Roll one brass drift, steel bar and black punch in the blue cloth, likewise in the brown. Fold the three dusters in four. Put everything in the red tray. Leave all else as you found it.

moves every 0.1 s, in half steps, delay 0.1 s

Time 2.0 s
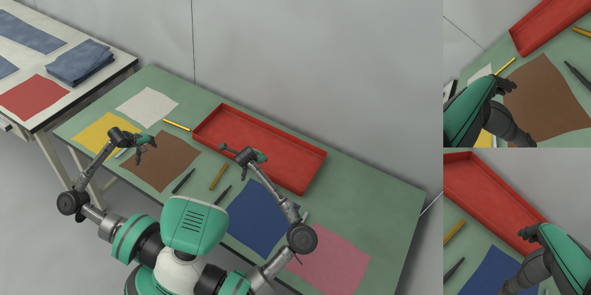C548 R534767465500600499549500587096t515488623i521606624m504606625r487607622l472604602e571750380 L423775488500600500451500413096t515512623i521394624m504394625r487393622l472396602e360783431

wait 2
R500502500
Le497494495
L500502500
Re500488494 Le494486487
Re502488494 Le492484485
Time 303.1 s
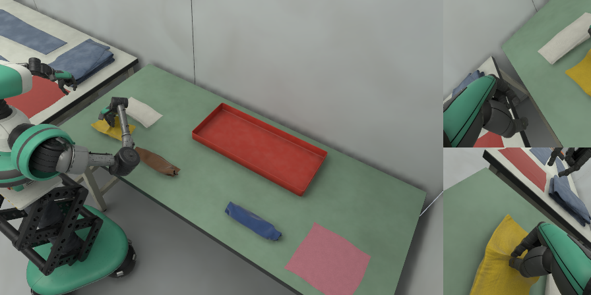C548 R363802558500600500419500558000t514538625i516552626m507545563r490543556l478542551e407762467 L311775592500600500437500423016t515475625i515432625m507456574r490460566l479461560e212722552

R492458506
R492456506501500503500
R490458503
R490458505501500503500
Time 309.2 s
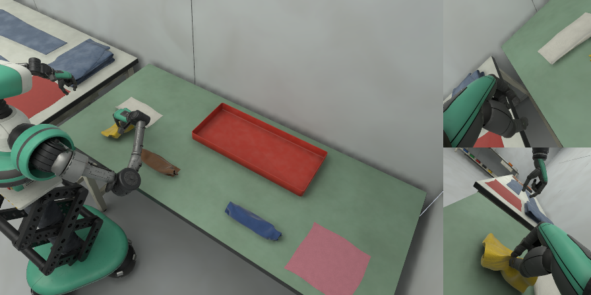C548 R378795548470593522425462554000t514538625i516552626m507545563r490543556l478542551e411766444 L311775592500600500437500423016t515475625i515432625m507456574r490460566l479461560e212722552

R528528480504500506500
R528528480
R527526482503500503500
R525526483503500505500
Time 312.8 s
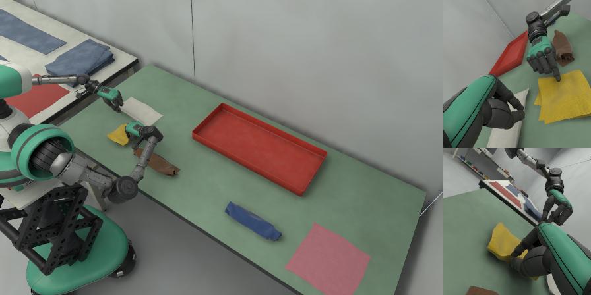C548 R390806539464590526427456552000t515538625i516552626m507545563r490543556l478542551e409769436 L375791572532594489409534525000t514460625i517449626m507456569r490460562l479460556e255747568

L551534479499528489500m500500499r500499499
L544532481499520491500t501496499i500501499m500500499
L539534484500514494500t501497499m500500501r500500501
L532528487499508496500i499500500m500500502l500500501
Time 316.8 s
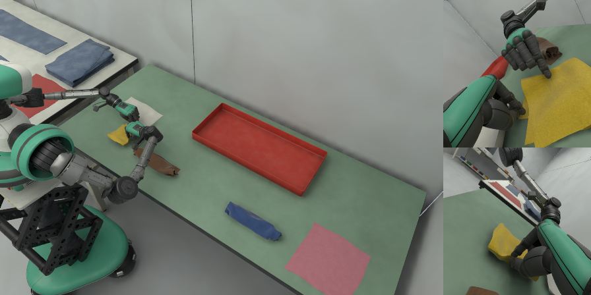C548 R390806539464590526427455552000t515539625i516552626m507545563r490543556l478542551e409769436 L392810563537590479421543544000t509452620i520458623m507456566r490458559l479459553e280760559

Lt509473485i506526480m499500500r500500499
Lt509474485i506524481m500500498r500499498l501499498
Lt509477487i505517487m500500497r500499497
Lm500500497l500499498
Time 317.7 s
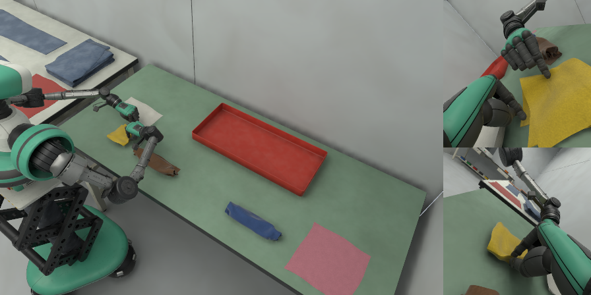C548 R390806539464590526427455552000t514539625i516552626m507545563r490543556l478542551e409769436 L392810563537590479421543544000t509443617i521469616m506454565r490457556l478458551e280761559

R513498498 L495504503m500501498
R513500498 L495504503
R513500500 L495504503t510481489
R511500499 L495504503
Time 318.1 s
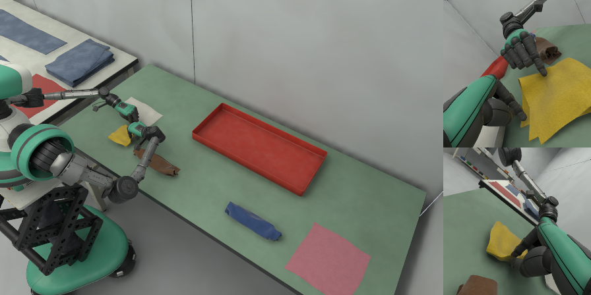C548 R393806539464589526427455552000t515539625i516552626m507545563r490543556l478542551e410768436 L392810564537590479421543544000t509443617i521471616m506453565r490457556l478458551e280761559

R511498499 L495504503
R513498498 L495504503
R513498498 L493504502
R513500498 L495504503
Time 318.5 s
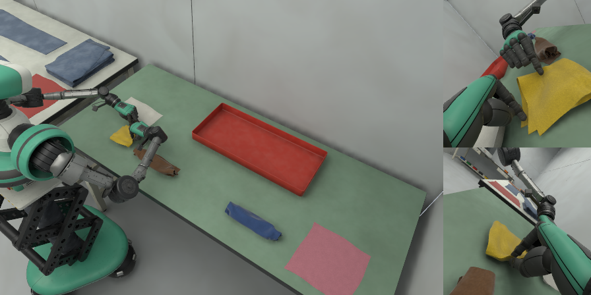C548 R396806539464589526427455552000t515539625i516552626m507545563r490543556l478542551e410768437 L391810564537590479421543544000t509443617i521471616m506453565r490457556l478458551e279761559

R513500498 L495504503
R511500498 L494504504
R509498499
R507498498
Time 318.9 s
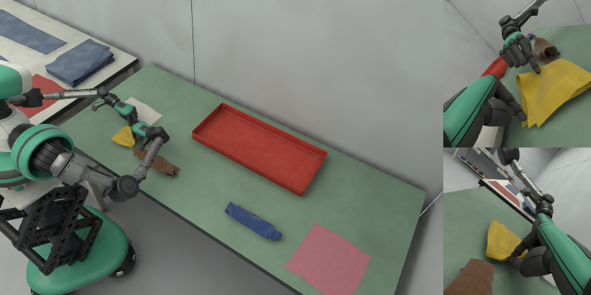C548 R398806538464589526427455552000t514539625i516552626m507545563r490543556l478542551e410767437 L390810564537590479421543544000t509443617i521470616m506453565r490457556l478458551e278761560

L497504503
R503500499
hold
hold
hold
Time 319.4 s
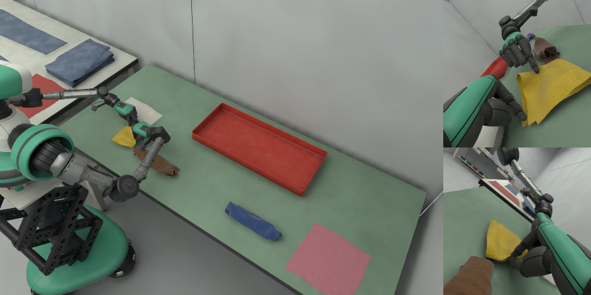C548 R399806538464589526427455552000t514539625i516552626m507545563r490543556l478542551e410767437 L390810564537590479421543544000t509443617i521470616m506453565r490457556l478458551e278761560

hold
hold
Lt510481489
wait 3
R501500503
R504500508
R503500510
R503498510
R503498510
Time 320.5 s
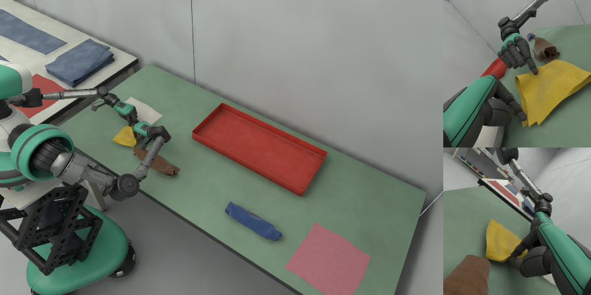C548 R399806539464589526427455552000t514539625i516552626m507545563r490543556l478542551e410767438 L390810564537590479421543544000t509443617i521470616m506453565r490457556l478458551e278761560

R505500510
hold
hold
R500498500
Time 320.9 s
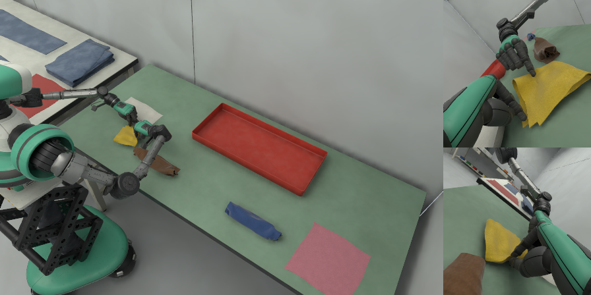C548 R400806541464590526427455552000t514539625i517552626m507545563r490543556l478542551e410767440 L390810564537590479421543544000t509442617i521471615m506453565r490457556l478458551e278761560

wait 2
Rt505534482i507466480m500500501r500500501l500499501
R503498499t503515493i503486493m500499505r500499502l500500503
R505498497t501494499i499512500m500499506r500498506l501498506e505492497
R508498496t501487500i498516500m500499508r500498509l501498507
R508498496t500484500i496517499m500500507
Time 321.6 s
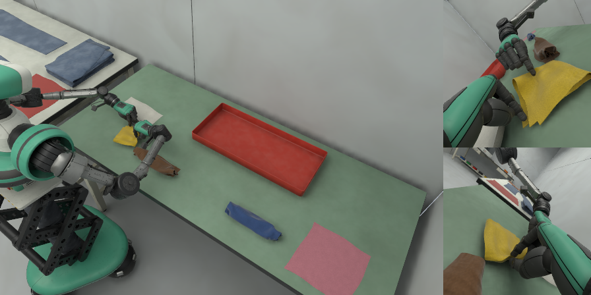C548 R400806541464590526427455552000t515538624i518554625m507544567r490542559l478541554e411767440 L390810565537590479421543544000t509442616i521471615m506453565r490457556l478458551e278761560

R506498496t500490501i498508500m500500502l501499503
R505498497t500497500m499500502 Lm501501499
Ri500499500
Rt500501500 Lt509483490
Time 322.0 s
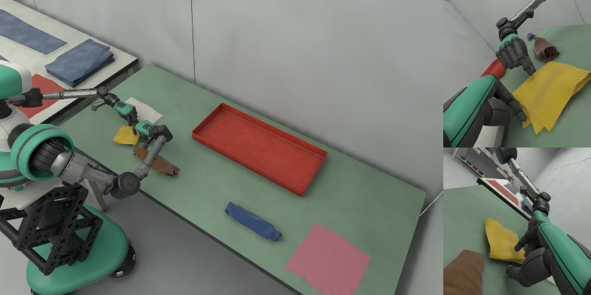C548 R401805540464590526427455552017t515524624i515569625m506543573r490540566l479539560e411766440 L390810565537590479421543544000t510441616i521472615m506453565r490457556l478458551e278761559

Rm500500501
hold
Lt508484491
Li503511491
Li502509493m500502499
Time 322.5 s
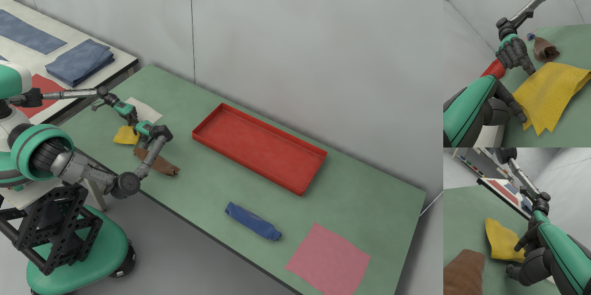C548 R402805540464590526427455552016t515525624i515569625m506543574r490540566l479539560e411766440 L390810565537591479421543544000t511440616i522474613m506452566r490457556l478458551e278761559

hold
R500498500t500497500i500503500 L498500499t507485491i502507494m500502500
R501490498 L500496500t504498499i499494503m500501500r500502502l501501502
R503482499i500502500 L500488500t504523507i495470511m500503504r500504505l501501503
R501474498 L499478502t502534508i494459512m500505507r500502508l501502507
R500470500 L499472504502500501500t501530507i495465510
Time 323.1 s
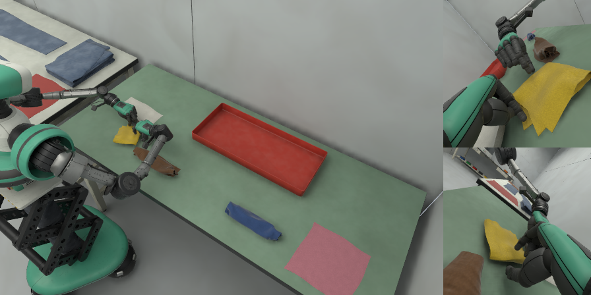C548 R402804540464590526427456552020t515522624i515571625m506543574r490540566l479539560e412766439 L390809565537591479421542544000t510443617i521469615m506452567r490459558l479459553e278760560

R498470499499500497500 L498470506503500503500t502526505i496470507m500501504r500500504l500501504
R492474504498500493500 L494470511504502506500t505512502m500500502r500500502
R481476513496500488500 L488468528508502509500t504506501l500500501
R464476524494500485500 L481466544513504511500r500500501l500500501
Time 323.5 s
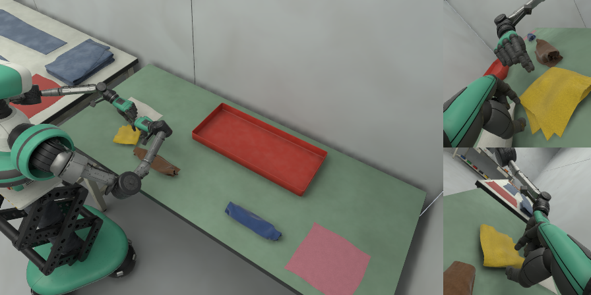C548 R401798540466591526426458553020t515522624i515571625m506543574r490540566l479539560e413764439 L389803566535592481420540545017t512476624i515431625m506456574r490460565l479461559e277757562

R451476534493502483500 L473464561514504513500i500499500
R440480541493502483500 L467466571514506513500
R435484548494502481500 L465470573514504513500e504458520
R433486549494500481500 L467478567514504513500e504460518
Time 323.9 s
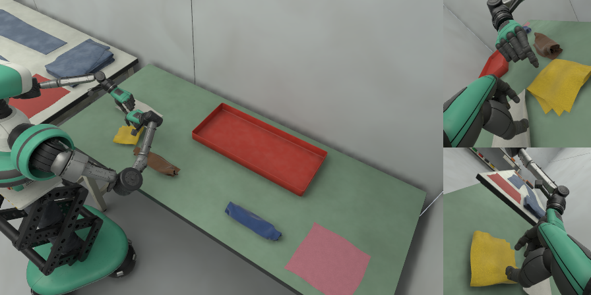C548 R393794546477595521422469555020t515522624i515571625m506543574r490540566l479539560e414762443 L384797578527596489419529551021t515478625i515429626m506456574r490460566l479461559e277750566

R435490550495500484500 L471486556513504513500
R437494548494502485500 L475492544513504513500
R437498548494502485500 L478498535511502510500
R437500548494502485500 L479500531511500510500
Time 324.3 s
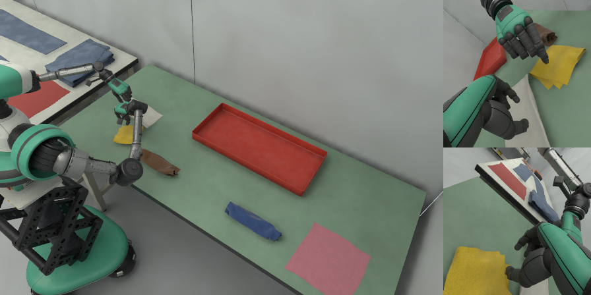C548 R380792556489598517420481556020t515522624i515571625m506543574r490540566l479539560e412762455 L377793590518598497418517555021t515478625i515429626m506456574r490460566l479461559e278744569

R436500552496502486500e479488567 L482500528509502510500
R433500555496502486500 L483498526512502508500
R432500557494502485500 L484500522512502508500
R433502555494502487500 L483500518510500508500
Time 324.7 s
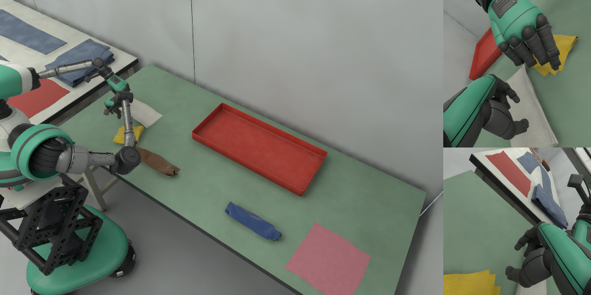C548 R368792567499599513419491558020t515522624i515571625m506543574r490540566l479539560e408760468 L373793596512599504418507557021t515478625i515429626m506456574r490460566l479461559e278741569

R442500548498500489500 L488500511508500507500
R456500536499500491500 L492500506506500506500
R477500520 L497498501
hold
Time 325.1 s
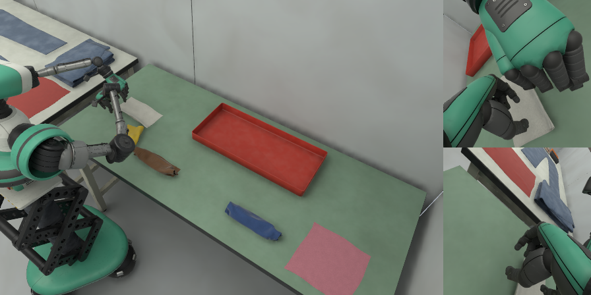C548 R356793576507599510419500558020t515522624i515571625m506543574r490540566l479539560e400757482 L370793599507599510418500557021t515478625i515429626m506456574r490460566l479461559e277740570

hold
hold
hold
hold
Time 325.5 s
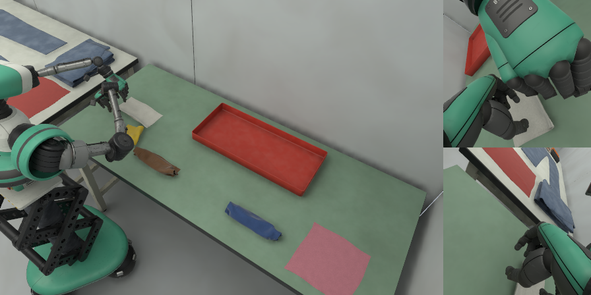C548 R355793577508599510419501558020t515522624i515571625m506543574r490540566l479539560e399757482 L370793599506599511418499557021t515478625i515429626m506456574r490460566l479461559e278739570

B503497500
B510490500
B518482500
B526475500
B531471499
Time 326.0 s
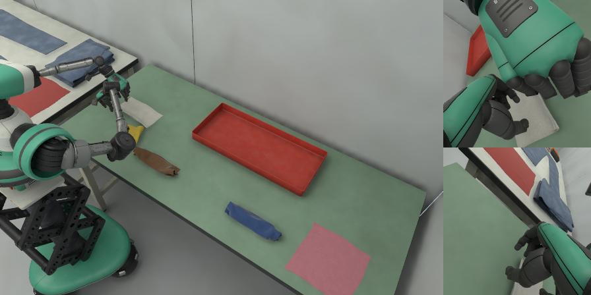C548 R359792578508599510419501558020t515522624i515571625m506543574r490540566l479539560e404757483 L374793600507599511418499557021t515478625i515429626m506456574r490460566l479461559e282739571

B533469499
B532470499
B528474500
B521480500
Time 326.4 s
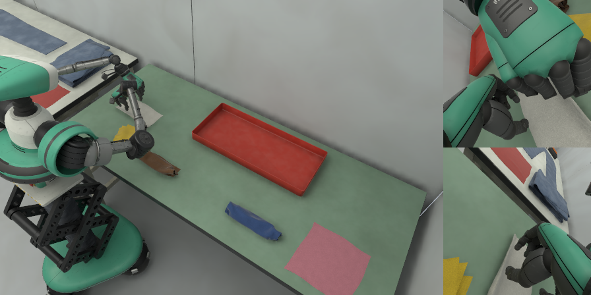C548 R378793582508599510419500558020t515522624i515571625m506543574r490540566l479539560e421757487 L393794604506599510418499558021t515478625i515429626m506456574r490460566l479461559e300740575

B512488500
hold
hold
hold
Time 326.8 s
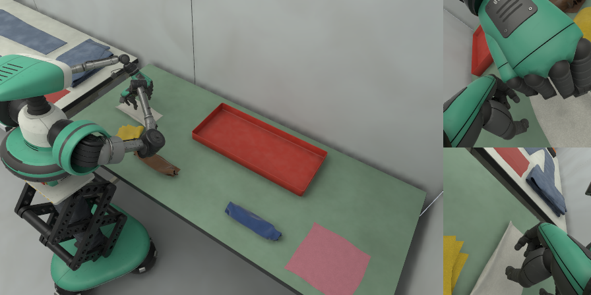C548 R387793583507599510419500558020t515522624i515571625m506543574r490540566l479539560e430757488 L402794605506599510418499558021t515478625i515429626m506456574r490460566l479461559e308739576

hold
hold
hold
hold
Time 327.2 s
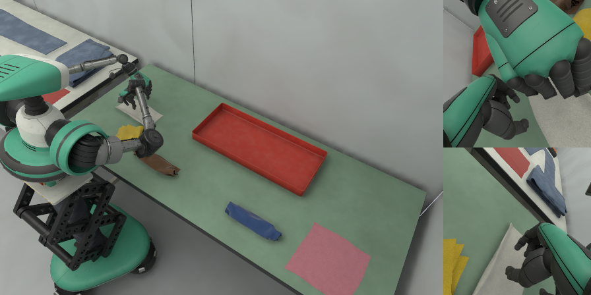C548 R385793583508599510419501558020t515522624i515571625m506543574r490540566l479539560e429757488 L401793605506599511418499558021t515478625i515429626m506456574r490460566l479461559e308740576

hold
R498504499 L498502499
R500510500 L498510499
R501518498 L499518497
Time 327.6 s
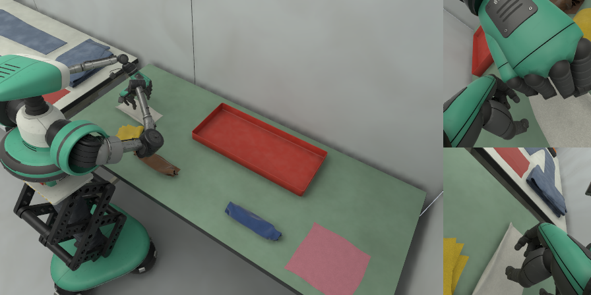C548 R386793583508599510419500558020t515522624i515571625m506543574r490540566l479539560e429757488 L401793605506599511418499558021t515478625i515429626m506456574r490460566l479461559e308740576

R499522497500502500500 L499522497
R499526497 L499526497
R498528499 L498526499500502500500
R498528499500502500500 L498528499
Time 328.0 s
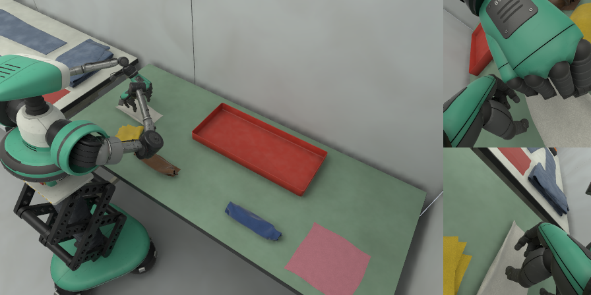C548 R385797583508599510419501559020t515522624i515571625m506543574r490540566l479539560e429759487 L401798605506599510418499558021t515478625i515429626m506456574r490460566l479461559e308742576

R497528497 L497528497
R497528497 L497530497
R498528499500502500500 L498526499
R498528499 L499526497502502501500
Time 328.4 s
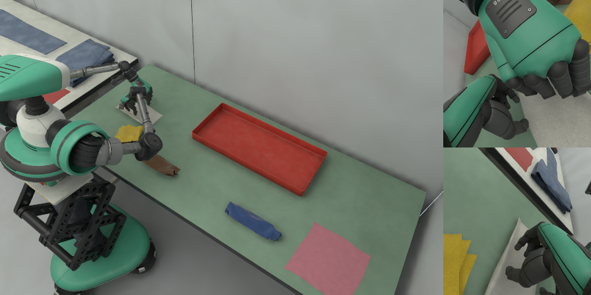C548 R385803583508599510420501560020t515522624i515571625m506543574r490540566l479539560e428761486 L400804604506599510419499558021t515478625i515429626m506456574r490460566l479461559e309744575

R499526497 L499524497
R499520497 L499520497
R498512499 L498512499
R498508499
